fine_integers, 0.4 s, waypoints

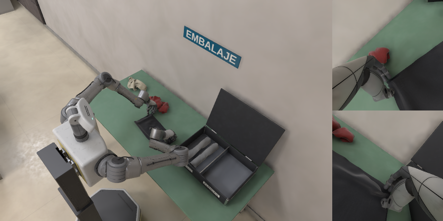R 653 -55 28, 11 -2 -99, 98 -16 11, 28, tips 15 29 134, 25 73 135, 7 73 135, -11 73 131. L 728 250 30, -25 4 -97, -96 16 25, 28, tips 15 -29 134, 24 -73 136, 6 -73 135, -11 -73 131. Base. Camera -154 -811 1603, 47 47 -75, 72 -69 2
65256,-5534,2850,23301,19772,1070,2778,1496,2879,13439,2458,7257,13528,661,7298,13507,-1114,7332,13126,72796,24974,2968,19194,-22603,-2852,2832,1491,-2851,13437,2445,-7314,13558,616,-7291,13507,-1138,-7336,13142,0,0,0

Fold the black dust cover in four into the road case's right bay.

65004,-5495,7571,23918,20463,-162,3577,1440,2341,13443,2460,7802,13529,661,7698,13507,-1114,7732,13126,71987,25603,7686,19284,-22912,-2433,3576,1391,-2451,13436,2445,-7614,13558,616,-7692,13507,-1138,-7736,13141,0,2,0
